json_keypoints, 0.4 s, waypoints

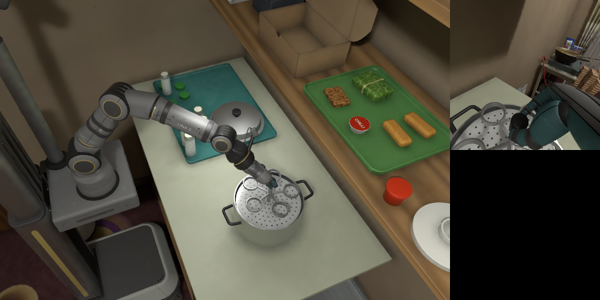R 571 -317 1024, 49 8 -87, 16 -99 0, 12, tips 12 22 104, 13 54 105, 6 38 53. Base. Camera 192 -879 1952, 24 60 -76, 93 -38 -1
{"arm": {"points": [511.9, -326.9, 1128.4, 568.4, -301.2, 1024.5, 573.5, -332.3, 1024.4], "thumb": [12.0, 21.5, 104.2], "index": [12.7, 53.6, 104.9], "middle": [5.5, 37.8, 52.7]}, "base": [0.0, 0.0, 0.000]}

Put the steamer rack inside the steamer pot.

{"arm": {"points": [511.6, -326.8, 1055.5, 569.1, -306.7, 951.6, 572.3, -326.4, 951.5], "thumb": [15.1, 38.5, 99.2], "index": [15.4, 36.6, 98.9], "middle": [5.5, 37.9, 52.6]}, "base": [-0.1, 0.0, 0.000]}
